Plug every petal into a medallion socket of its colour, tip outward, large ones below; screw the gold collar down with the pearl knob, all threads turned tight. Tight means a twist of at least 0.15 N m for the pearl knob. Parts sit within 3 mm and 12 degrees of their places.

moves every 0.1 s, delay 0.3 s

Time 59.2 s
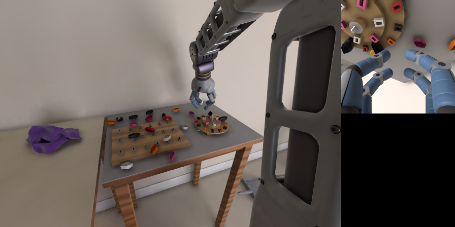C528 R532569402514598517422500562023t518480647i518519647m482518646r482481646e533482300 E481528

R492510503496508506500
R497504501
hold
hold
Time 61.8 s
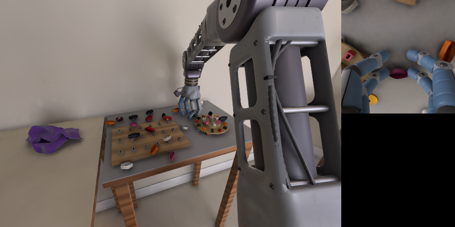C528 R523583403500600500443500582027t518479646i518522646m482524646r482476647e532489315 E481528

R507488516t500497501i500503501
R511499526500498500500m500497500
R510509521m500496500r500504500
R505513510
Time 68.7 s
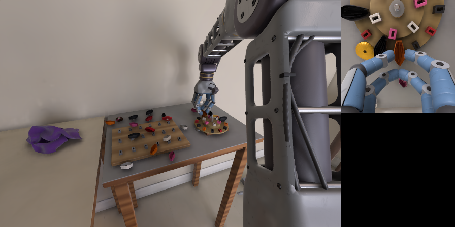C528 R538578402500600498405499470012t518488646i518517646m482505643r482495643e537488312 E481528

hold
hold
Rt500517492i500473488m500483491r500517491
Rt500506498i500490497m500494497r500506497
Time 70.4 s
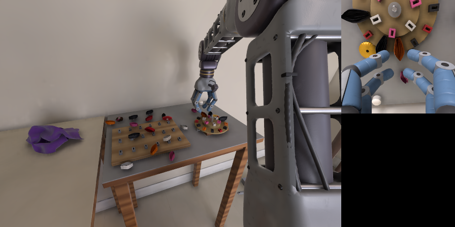C528 R539573402500600499401500484029t518477647i518522646m482518646r482483646e537487311 E481528

R500499507503554499500t500501500
R500499506503555498500i500499500
R498500505503555498500
R497500505502554498500
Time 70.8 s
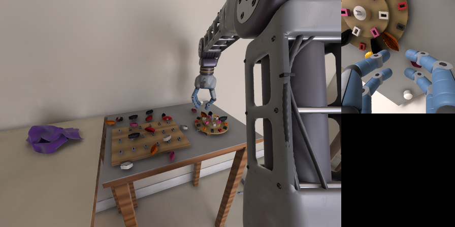C528 R539571406503600503421500561024t519480647i518520646m482519647r482481647e537488312 E481528

R495500504501554498500
R494500504500554497500
R492500505500554497500
R491502506499554497500
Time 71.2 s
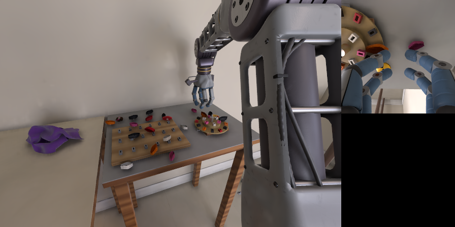C528 R538571408509600501490500599023t519480647i518519646m482519647r482481647e535490315 E481528

R491504506498552498500
R493508505499541499500
R495509503499527499500
R497506501499514499500
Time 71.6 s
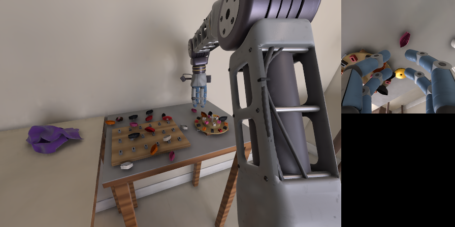C528 R535572411510599491563501578023t519480647i518519646m482519647r482481647e533495323 E481528

R499503501
hold
hold
R501506500500499500500t500499500i500502500m500502500r500498500
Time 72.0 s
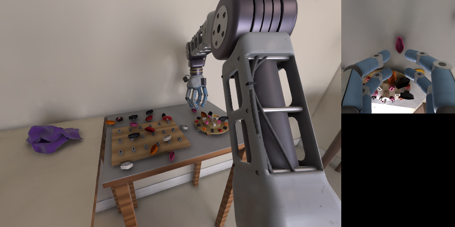C528 R533574411509599487581500559023t519480647i518519646m482519647r482481647e533497326 E481528

R502511501500498500500
R502514501
R501514501500499500500t500499500
R500512500
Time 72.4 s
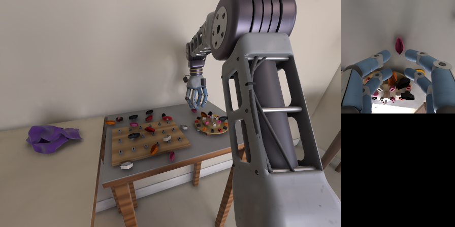C528 R534577412509599488580500560025t519480647i518520646m482520647r482480647e533497327 E481528

R500508500
R500504500
hold
hold
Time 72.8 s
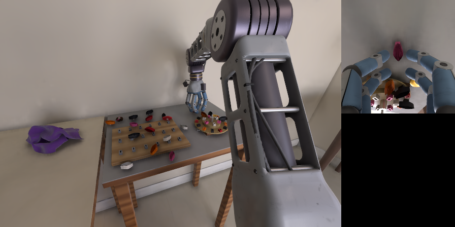C528 R534581412509599488579500561026t519479647i518521646m482521647r482479647e533498328 E481528

Rt500502500i500499500m500498500r500502500
Rt500505500i500496500m500495500r500506500
Rt500505500
R500500500500499500500t500505500i500496500m500495500r500506500
Rt500505500i500496500m500495500r500506500
R500498500t500505500i500496500m500495500r500506500
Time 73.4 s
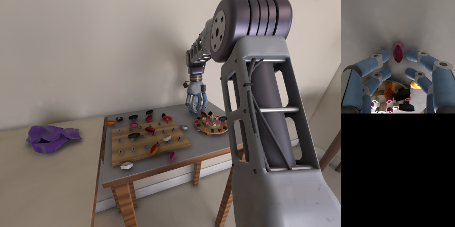C528 R534582412509599488579500561021t519482647i518519646m482518647r482482647e533498328 E481528

R500489500t500501500i500501500m500495500
R501478499500496500500t500508496i500487495m500489495r500512494
R504470495500483500500t500517492i500475488m500478488r500523487
R508469491500469500500t500521489i500468483m500474484r500527483
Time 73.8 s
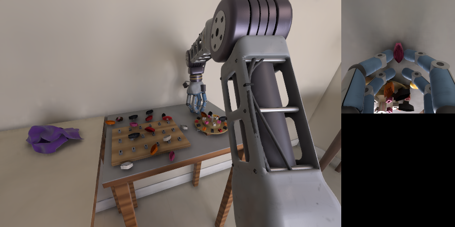C528 R534580412510599488579500561015t519486647i518517647m482512647r482490647e533498327 E481528

R511479489500456500500t500521489i500469483m500476485
R512492488500449500500t500523488i500468483m500475485r500525485
R511499487500446500500i500468482
R510500487500445500500i500467482r500525484
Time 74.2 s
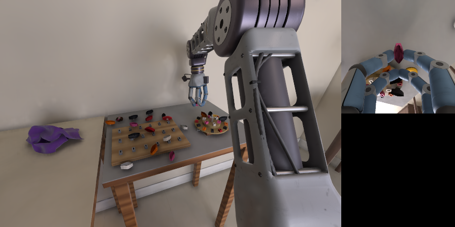C528 R537569409513599493547500588011t519488646i518515646m482506643r482496643e534493320 E481528

R509500488500444499500
R508500488500444499500
R506500487500445500500
R505499486500445500500
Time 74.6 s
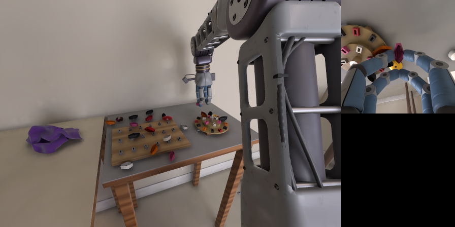C528 R542569404514599505469500595010t519488646i518515646m482506643r482496643e535486309 E481528

R504499485499445499500
R503500484499447499500
R503502486500456500500
R502503490500468500500
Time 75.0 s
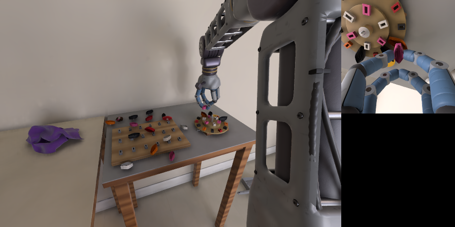C528 R543569398506599513409500542010t519488646i518515646m482506643r482496643e538482298 E481528

R501507495499483499500
R500508499500494500500
R500506500500499500500t500522489i500468483r500524485
R500502500
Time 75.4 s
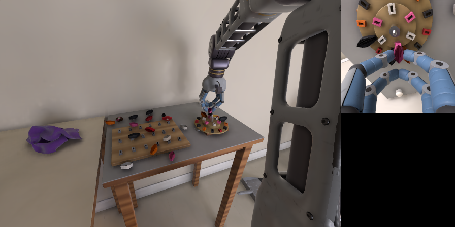C528 R544570393499599514400500495010t519488646i518515646m482506643r482496643e539480294 E481528

hold
hold
R500501501
R500503502
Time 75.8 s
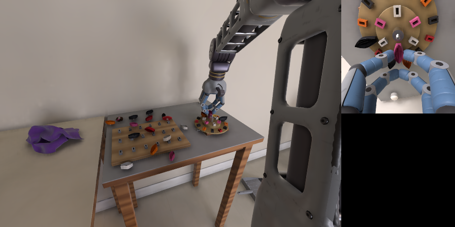C528 R544572393499599514400500494011t519488646i518515646m482506643r482496643e539480295 E481528

R500504502
R500504502
R500505501
R500506500
R500504500
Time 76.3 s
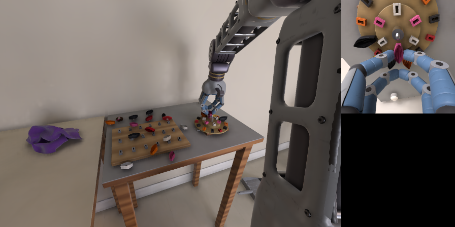C528 R544573394499599514400500495011t519488646i518515646m482506643r482496643e539481296 E481528

R500503500
hold
hold
hold
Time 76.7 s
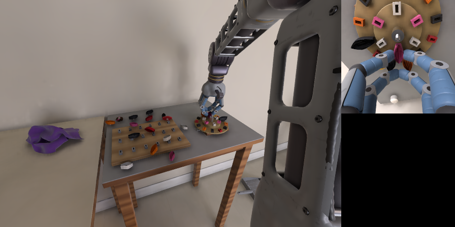C528 R544575394499599514400500495011t519488646i518515646m482506643r482496643e539481297 E481528

Rt500512495i500481492m500486493r500514493
Rt500501500i500498500m500498500r500502500
Rt500499500i500501500m500501500r500499500
hold
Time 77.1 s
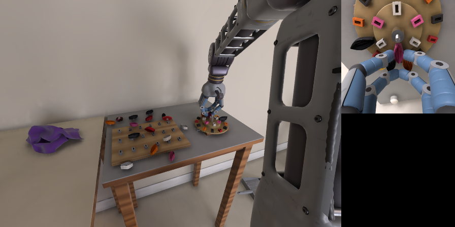C528 R544575394499599514400500495012t519487646i518515646m482507644r482495644e539481297 E481528

Rt500500499i500500499m500500499r500500499
Rt500499499i500500499m500500499r500500499
Rt500497500i500503500m500503500r500497500
R500499500t500496500i500504500
R499492500t500498500i500503500
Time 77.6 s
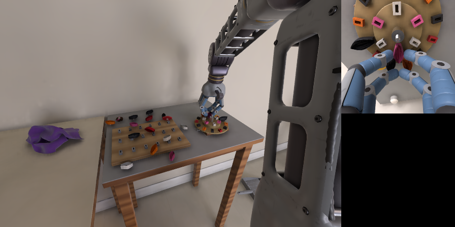C528 R544575394499599514400500495015t519486646i518517646m482508644r482494644e539481297 E481528

R497484501t500499500i500501500m500505501r500493501
R486484503499500499500i500499501m500506502r500492502
R472489506498499499500m500506502r500492502
R455495509496499500500i500498501
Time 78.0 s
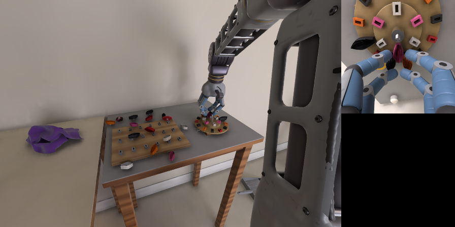C528 R543572394499599514400500495022t519482646i518520646m482512644r482490644e539481296 E481528

R443498512495499500500t500499501r500497501
R436501514495499500500i500499500m500502501
R435502514496499500500
R437507513496499500500
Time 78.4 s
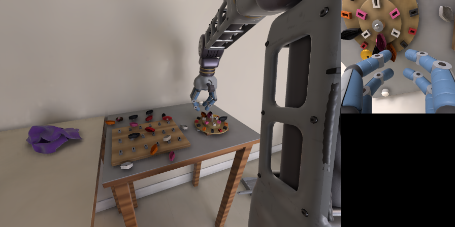C528 R526569398500600509400501493021t519482646i518519647m482517646r482483646e533483301 E481528

R441512512495499501500
R454515509496499501500
R470514506
R486508503
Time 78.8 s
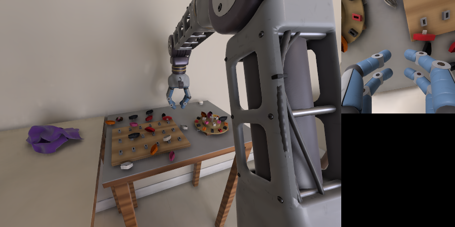C528 R499571404501600502400501492021t519481647i518518647m482518647r482482646e523490313 E481528

hold
R500500500
R500500500499500500500
hold
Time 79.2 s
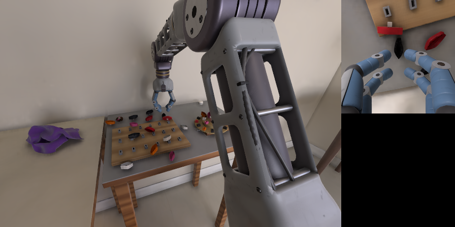C528 R491575406500600501400500491021t519481647i518518647m482518647r482482646e519493317 E481528

R500500500500500500500
hold
R500501500t500499500i500501500m500501500r500498500
R501506500500501500500t500497500i500504500m500504500r500496500
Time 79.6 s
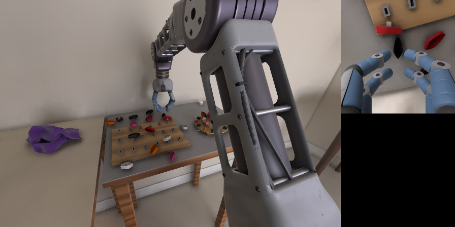C528 R491575406500600500400500491021t519481647i518518647m482518647r482482646e519493318 E481528

R501511500500503500500
R501513501500503500500
R500513501500502500500
R500511500
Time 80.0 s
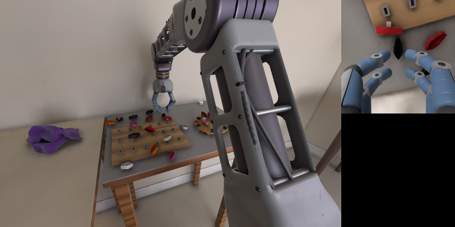C528 R491578406500600500400500494027t519479647i518521647m482522647r482479647e519493318 E481528

R500508500
R500504500
hold
hold
